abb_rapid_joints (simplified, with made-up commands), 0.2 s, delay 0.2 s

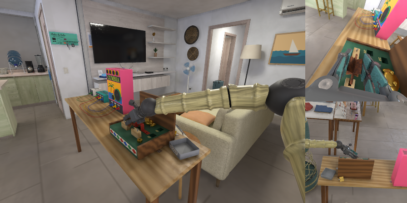R joints 124 33 59 101 71 31 56, 905 -12 80, 71 42 -57, 50 -86 0, 34. Torso joints 403. Base. Camera 142 -16 432, 94 -16 -30, -17 -99 0
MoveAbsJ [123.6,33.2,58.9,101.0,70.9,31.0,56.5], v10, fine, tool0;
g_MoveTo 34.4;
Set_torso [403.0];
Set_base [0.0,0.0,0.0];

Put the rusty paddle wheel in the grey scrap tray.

MoveAbsJ [124.1,33.2,59.0,100.8,71.9,31.1,55.8], v10, fine, tool0;
g_MoveTo 29.7;
